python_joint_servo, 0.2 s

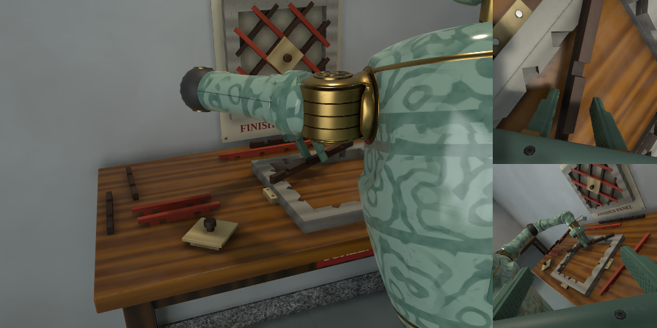R joints 20 51 49 118 -81 110 -43, 382 -349 329, 34 93 -15, 84 -37 -39, 110. L joints 106 52 -101 97 -89 79 -29, 531 202 44, -12 -42 -90, -67 -63 39, 40. Torso joints 182. Base. Camera -542 371 484, 92 2 -38, 0 -100 -5
right.servo_j([0.352, 0.896, 0.860, 2.052, -1.416, 1.913, -0.743])
right.gripper.move(0.110)
left.servo_j([1.846, 0.902, -1.771, 1.685, -1.561, 1.379, -0.505])
left.gripper.move(0.040)
torso.move(0.182)
base.move(0.000, 0.000, 0.000)

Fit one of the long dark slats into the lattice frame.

left.servo_j([1.867, 0.931, -1.779, 1.775, -1.651, 1.317, -0.406])
